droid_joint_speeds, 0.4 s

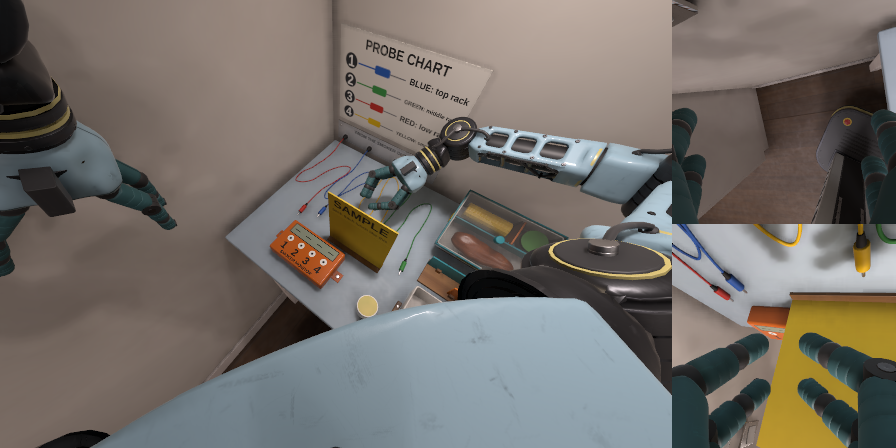R joints 46 84 -65 110 -43 58 -16, 392 -218 109, 1 82 -57, -96 -16 -24, 19, tips 19 -18 131, 19 18 131, -19 18 131, -19 -18 131. L joints 146 39 -109 123 -55 107 0, 325 190 335, 7 42 -90, 30 -87 -39, 112, tips 19 66 131, 19 -66 131, -19 -66 131, -19 66 131. Torso joints 729. Base. Head -20 60. Camera 115 -24 553, 47 -17 -86, -34 -94 0

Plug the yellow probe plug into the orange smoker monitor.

[0.10, -0.31, -0.05, -0.19, -0.39, 0.58, 0.10, 0.83, 0.000, 0.000, 0.000, 0.000, 0.000, 0.000, 0.000, 0.000, 0.000, 0.000, 0.000, 0.000, 0.00, 0.00, 0.00, 0.00, 0.00, 0.00, 0.00, 0.00, 0.000, 0.000, 0.000, 0.000, 0.000, 0.000, 0.000, 0.000, 0.000, 0.000, 0.000, 0.000, 0.000, 0.000, 0.000, 0.000, 0.00, 0.00]
